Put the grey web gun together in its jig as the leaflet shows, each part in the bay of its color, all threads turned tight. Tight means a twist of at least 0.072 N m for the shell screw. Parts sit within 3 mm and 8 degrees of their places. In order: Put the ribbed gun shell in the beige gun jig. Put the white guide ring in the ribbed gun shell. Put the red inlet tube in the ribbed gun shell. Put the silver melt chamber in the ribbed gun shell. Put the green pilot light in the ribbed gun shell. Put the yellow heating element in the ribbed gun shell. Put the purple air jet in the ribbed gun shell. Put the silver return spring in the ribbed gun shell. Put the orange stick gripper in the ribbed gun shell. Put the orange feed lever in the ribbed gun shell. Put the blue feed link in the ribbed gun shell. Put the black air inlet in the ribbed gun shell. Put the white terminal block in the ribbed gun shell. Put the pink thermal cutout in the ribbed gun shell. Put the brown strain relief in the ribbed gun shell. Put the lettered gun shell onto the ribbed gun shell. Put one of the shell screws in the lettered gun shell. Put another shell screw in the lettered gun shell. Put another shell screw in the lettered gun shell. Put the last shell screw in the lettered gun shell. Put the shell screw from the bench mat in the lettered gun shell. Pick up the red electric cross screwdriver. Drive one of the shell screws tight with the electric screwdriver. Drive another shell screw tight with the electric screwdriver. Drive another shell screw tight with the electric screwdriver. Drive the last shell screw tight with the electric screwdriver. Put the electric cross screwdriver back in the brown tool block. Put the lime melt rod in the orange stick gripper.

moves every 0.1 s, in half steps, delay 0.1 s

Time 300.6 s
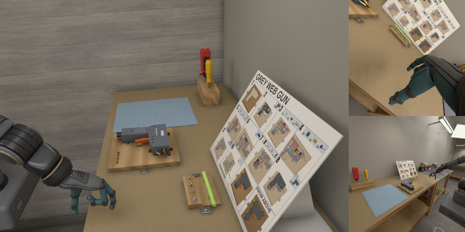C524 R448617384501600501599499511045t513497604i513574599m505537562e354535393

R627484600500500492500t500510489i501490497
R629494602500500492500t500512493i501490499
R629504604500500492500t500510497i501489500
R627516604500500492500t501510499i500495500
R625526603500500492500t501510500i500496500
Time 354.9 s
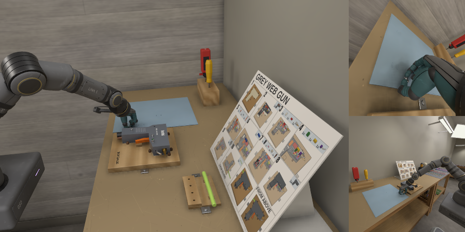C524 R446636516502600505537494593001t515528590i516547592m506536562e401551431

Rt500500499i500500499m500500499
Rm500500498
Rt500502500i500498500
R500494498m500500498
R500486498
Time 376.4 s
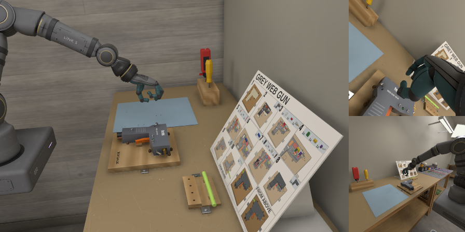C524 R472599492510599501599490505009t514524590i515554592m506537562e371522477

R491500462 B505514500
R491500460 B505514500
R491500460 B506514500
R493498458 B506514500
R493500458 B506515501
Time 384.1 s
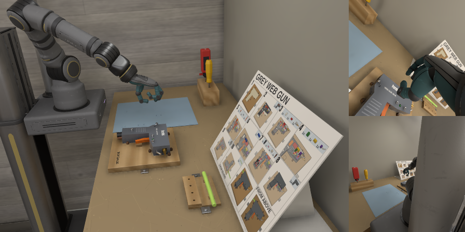C524 R472599489509600500599491506009t514524590i515554592m505537562e374523509

R483474522479508525500e508470556
R477476523471512533500e516466570
R473482521463518539500e526466581
R470488515453526541500e537468591
R470496507443534542500e549472597
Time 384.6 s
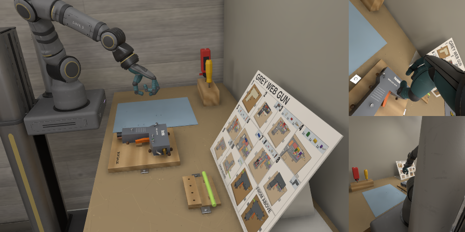C524 R466594493488597481599512498009t514524590i515554592m505537562e376517521

R474502499433540538500
R482506493425540530500
R494510490419536520500
R510516494418526508500e594512577
R524524501422514498500e598522565
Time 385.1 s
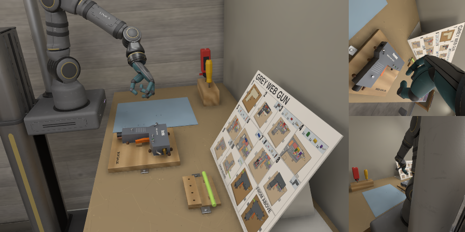C524 R461594491457572445589524461009t514524590i515554592m506537562e389513540

R536536509430502488500e595528547
R547546519441490482500e591534533
R549554529455480477500e583536522
R549560537471476477500e572536514
R541558539483474478500e558532506
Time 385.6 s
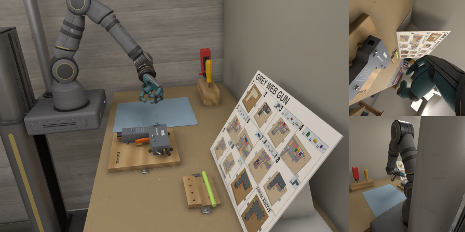C524 R469601493463544418590496458009t514524590i515554592m506537562e409519550

R533550535491478482500e544526503
R523536525496482486500e530518499
R512522514
hold
hold
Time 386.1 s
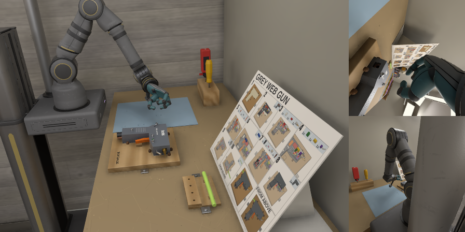C524 R475609499479542412594484470009t514524590i515554592m506537562e418524551

hold
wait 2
R500520498502500500500
R500540494
R500554494
R502550494
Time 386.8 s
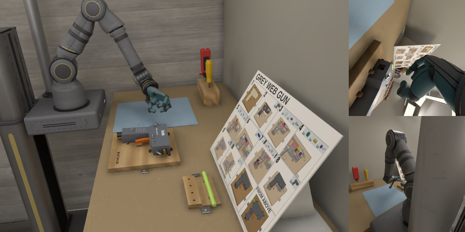C524 R475612499479543412594484470009t514524590i515554592m506537562e420526552

R500534496
R500518496
hold
hold
hold
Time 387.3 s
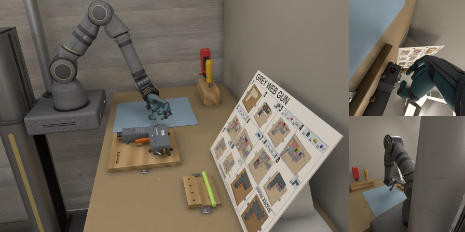C524 R475619498479543412594484470009t514524590i515554592m506537562e425530553

hold
hold
hold
R500500502
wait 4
R500504490502498506500
R497510480504494510500
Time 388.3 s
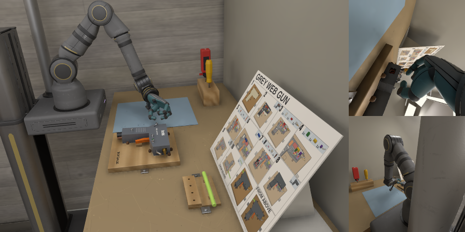C524 R475619498479543412594485470009t514524590i515554592m506537562e425530553

R495514472502494512500
R493516474502496508500
R495512482
hold
hold
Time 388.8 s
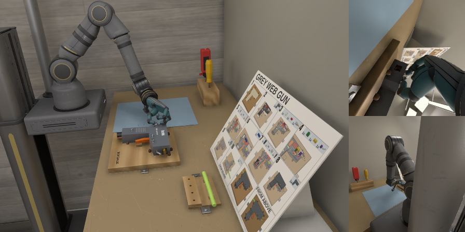C524 R474622494479543412596490473009t514524590i515554592m506537562e426530551

hold
R500502498
Rt501502500i500497500
Rt500504500i500495500
hold
Ri501495500
Rt501502500i501495500
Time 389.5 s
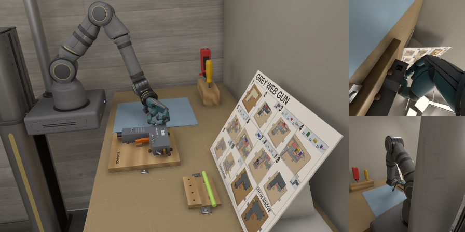C524 R474622494479543412596491473004t514527590i515551592m506537562e426531551

Ri500495500
Rt501500501i500499500
Rt501499500
Ri500500499m500500499
Rt501501500i500498499
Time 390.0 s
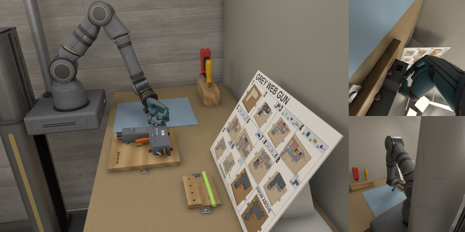C524 R474622494479543412596491473001t514528590i515547592m506537562e426531551

Rt501501500m500500498
R500502500
hold
hold
R500498498
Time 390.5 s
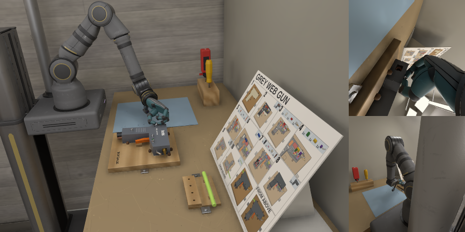C524 R474622494479543412596491473001t514528590i515547592m506537560e426531551

R500492498
R500486498
R502482500
R502480500
R502480500
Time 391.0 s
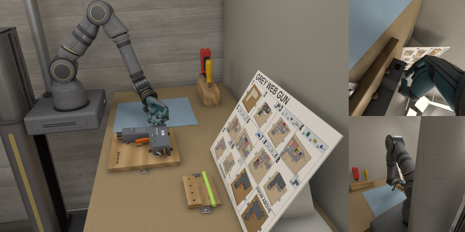C524 R474621494479543412596491473001t514528590i516546592m506537560e425529550

R500486498
R500492498
hold
hold
hold
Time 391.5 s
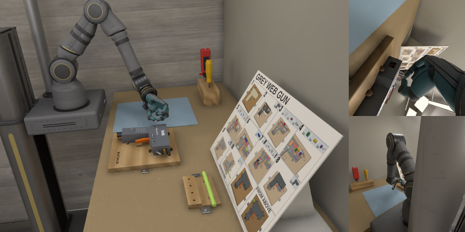C524 R474618494479543412596491473001t514528590i516546592m506537560e423528550

Re500502508
Re501504522
Re501508536
Re499510546
R500498500504498500500e493504538
R500498500512494502500e482490514
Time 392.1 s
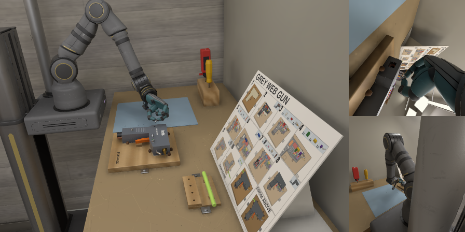C524 R474618494479543412596491473001t514528590i516546592m506537560e423529555

R498496498522490503500
R498494494530486505500
R496492492538482507500
R496492492544478511500
R496494492550476515500
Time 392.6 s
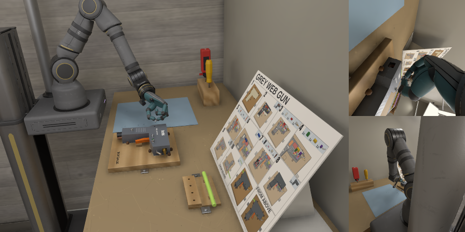C524 R473618493485556419598497479001t514528590i516546592m506537560e417524553

R496496490553474519500
R498496490555474518500
R498496490556476516500
R498496492558480514500
R498498492558486508500
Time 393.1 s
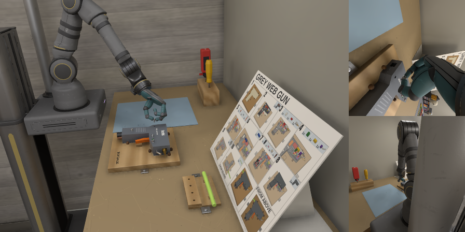C524 R473618492489581442599513498001t514528590i516546592m506537560e406518544

R498500492558492504500
R496504490560500498500
R496506490560506490500
R496508490556512484500
R494506490551516481500
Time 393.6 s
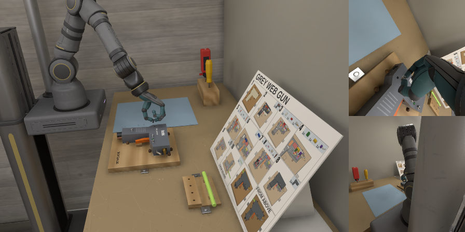C524 R472619492490597480599513509001t514528590i516546592m506537560e411520541

R496506492547520477500
R496506492541522477500
R496508492535522477500i500499500
R496506494525518481500
Rt500501500
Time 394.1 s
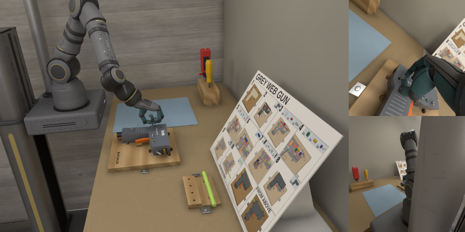C524 R471620491505599513600496497001t514528590i516546592m506537560e415523534

R500500500508504494500t500502499i500499499
Ri500498499
R502500500502500500500
hold
hold
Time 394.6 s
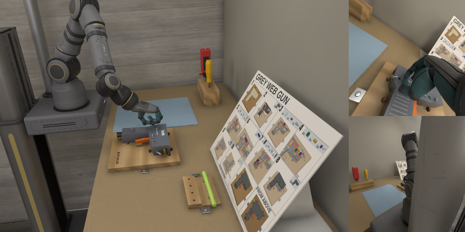C524 R471621491511597520599490492000t514530590i516545591m506537560e416524532

R500500500t500503501i500498500m500500503
Rt500504501
Rt500500501i499504501
R499498518t500493501i499511500
R495496540500500502500t500493500
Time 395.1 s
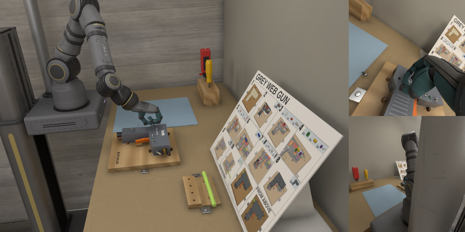C524 R471621491511597520599491492000t514532591i516544592m506536562e416524532

R492494566500500504500
R488494582
R488504582500500504500
R490520570500500504500t500499500
R495538546
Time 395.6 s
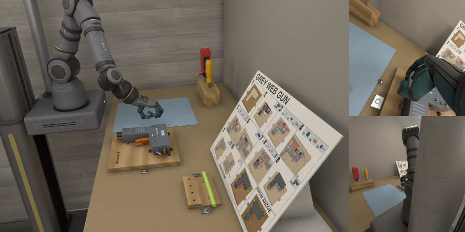C524 R469620503509598520599492492007t514525591i515554591m506537563e409519536

R499550522
R500554504
R502552494
R502538494
hold
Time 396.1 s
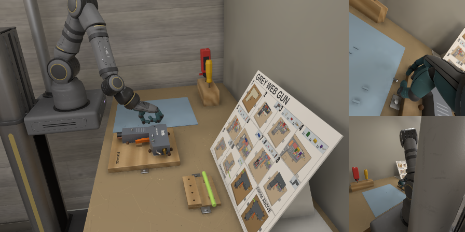C524 R469628509508598520599494492008t514525591i515554591m506537563e414522537

hold
hold
hold
R504508508500504500500
R508516516500506500500
R510526516500506500500
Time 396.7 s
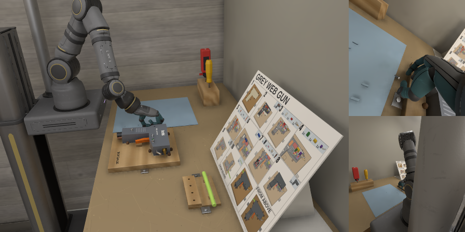C524 R469632509508598520599494492008t514525591i515554591m506537563e417524536

R506528510
R504522504
R502512502500502498500t500503500i500498500
Rt500505500i500496500
Ri500496500
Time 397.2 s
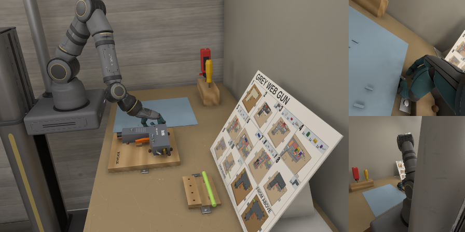C524 R470636511510598519599493488007t514525591i515554591m506536562e420526537

Ri500495500
Ri500495500
Rt500502500i500495500
Rt500503500i500495500
Rt500499500i500499500
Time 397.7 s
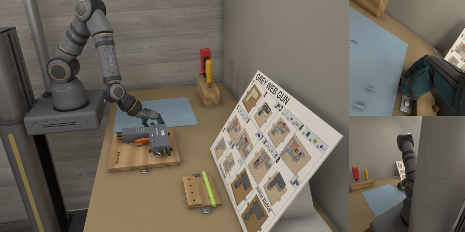C524 R470636511511598519599492488000t514530591i515547592m506536562e420526537

Rt500500499i500499499m500500499
Rm500500498
Rt500502499i500498499m500500497
R500506502
R500496502
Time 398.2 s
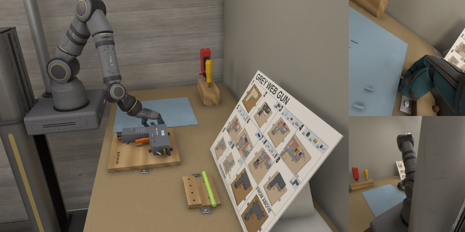C524 R470636511511598519599492488000t514529590i516546592m506537561e420526537

R500488502m500500498
R500480500
R500476498
R500476498
R500480500
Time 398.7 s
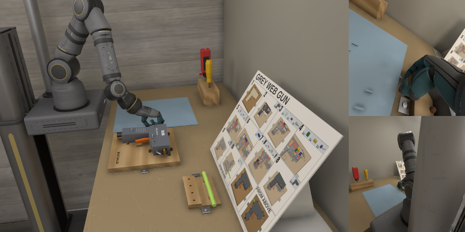C524 R470634511509598520599493488000t514529590i515546592m506537559e418524537

hold
R500494500
hold
hold
R502482498492490506500
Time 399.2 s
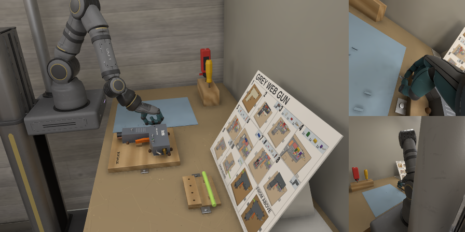C524 R470631511509598520599493488000t514529590i515546592m506537559e415522537

R504466498484480512500
R506450496475470519500
R506446494469466521500
R508448488463466519500
R507452478458470517500
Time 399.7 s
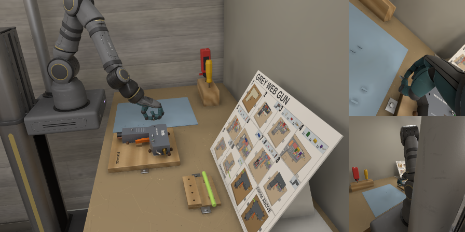C524 R470624510499600509600501503000t514529590i515546592m506537559e409519539

R507466466454478511500
R507478458452488507500
R507488452452500501500
R507494452454510495500
R505498450456520491500
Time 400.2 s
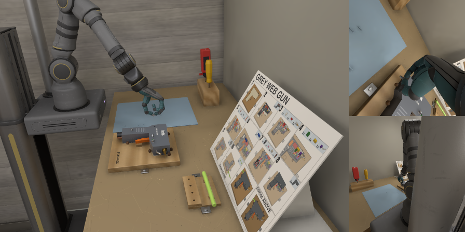C524 R471618502491597476598513514000t514529590i515546592m506537559e403516542

R503500450458528489500
R501506456460532489500e506502484
R501508466462534489500e518506489
R501516478466532491500e532512499
R502518490470528493500
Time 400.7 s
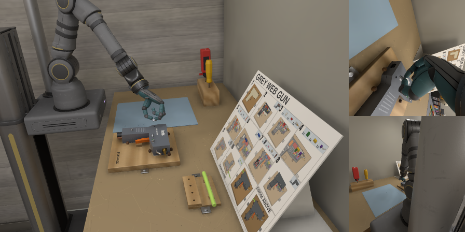C524 R472618492490586450599507492000t514529590i515546592m506537559e403517541

R502516496480520497500
R502508500488510498500
hold
hold
R500500500
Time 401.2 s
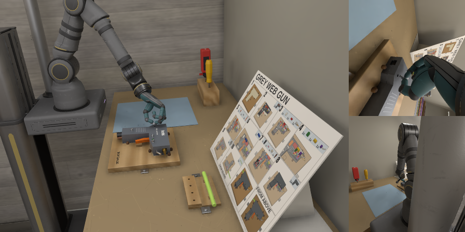C524 R472620490485579440598502478000t514529590i515546592m506537559e409519542

hold
R500502500496500500500
R502502502488498502500
R502504504478498505500
R502504506470498509500
R502504504468500509500
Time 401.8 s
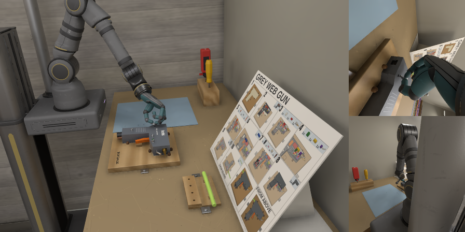C524 R472620490485576437598502478000t514529590i515546592m506537559e410519543

R502502504468500509500
R502502504470500507500
R502502504476500507500
R502502504482500505500
hold
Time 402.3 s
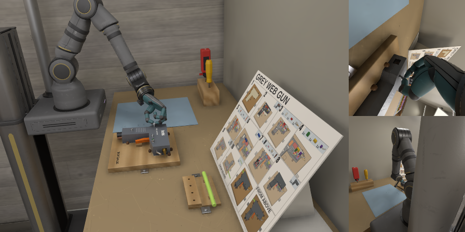C524 R472620491481558421598503478000t514529590i515546592m506537559e417523547

R500500500
hold
hold
R500500500496500502500
R500502500492498502500
R502504500490498502500
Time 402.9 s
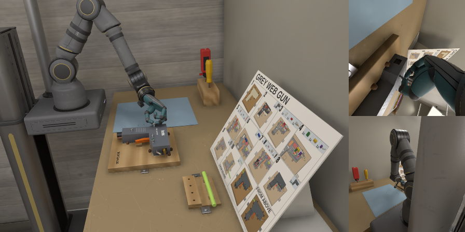C524 R472620491480554418598503478000t514529590i515546592m506537559e418524548

R502504500490500502500
R502502500492500502500
hold
hold
hold
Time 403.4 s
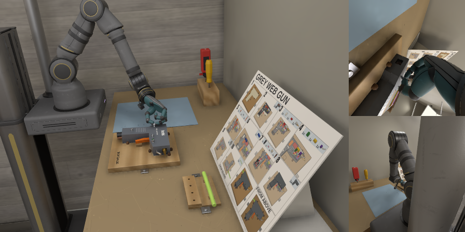C524 R472621491480548415598503479000t514529590i515546592m506537559e420526549

R500500500494500502500
R500500502488500502500
R500502502484500504500
R502502502482500505500
R502502502482500505500
R500502502482500505500
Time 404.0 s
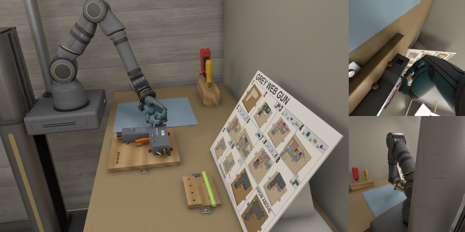C524 R472621492479541411598504478000t514530590i515546592m506537559e423528551

R500500502482500505500
R502500502484500504500
hold
hold
R500500500498500500500
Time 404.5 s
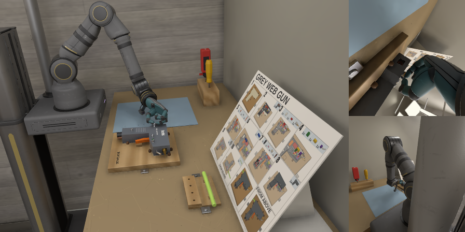C524 R472620492478530407597504478000t514530590i515546592m506537559e426531553

hold
hold
R500500498
hold
R500502498498500500500
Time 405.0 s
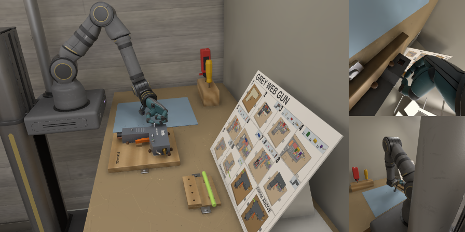C524 R472620492478529407597504478000t514530590i515546592m506537559e427532553

R500502498496500502500
R500502500494500502500
R500502500
R500502500496500500500
hold
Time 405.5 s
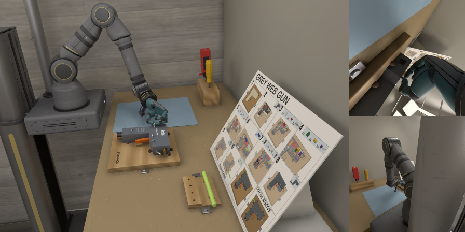C524 R472621492477527406597504478000t514530590i515546592m506537559e428533554

hold
hold
R502500500
hold
R502500500498500500500
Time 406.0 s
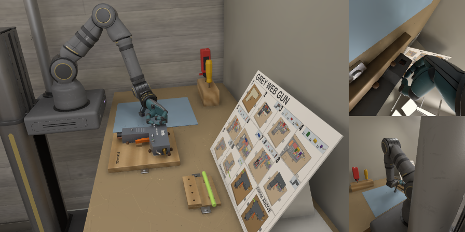C524 R472621492477526406597504478000t514530590i515546592m506537559e428533554

hold
R502500500498500502500
hold
hold
hold
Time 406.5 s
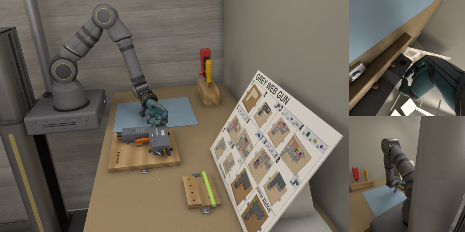C524 R472621492477524406597504478000t514530590i516546592m506537559e429534555

R500502500
R500502498500500498500
R500502498
R500502498
hold
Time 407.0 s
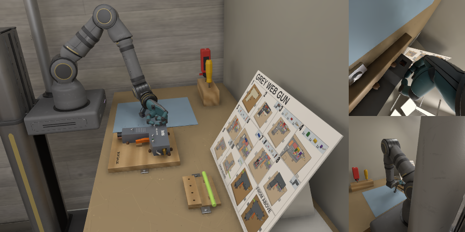C524 R472621492477524406597504478000t514529591i516546592m506537559e429534555

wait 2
Rt500501500i500499500
Rt500499500i500501500
Rt500498500
Rt500497500i499503500
Rt500496500i499505500
Ri499507500m500500502
Rt501498500
Rm500500503
